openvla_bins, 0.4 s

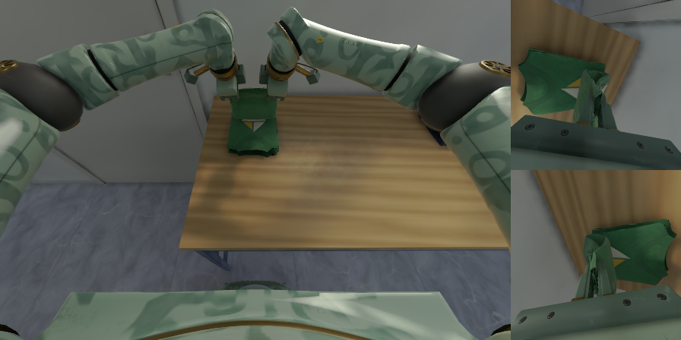R 47 -236 539, -10 8 99, -3 100 -8, 9. L -63 -236 540, 10 9 99, -4 -100 9, 8. Base. Head 0 55. Camera 472, 0 -57 -82

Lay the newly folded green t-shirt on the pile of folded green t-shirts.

129 155 130 110 128 127 13 128 154 131 111 128 130 13 128 128 128 128 128
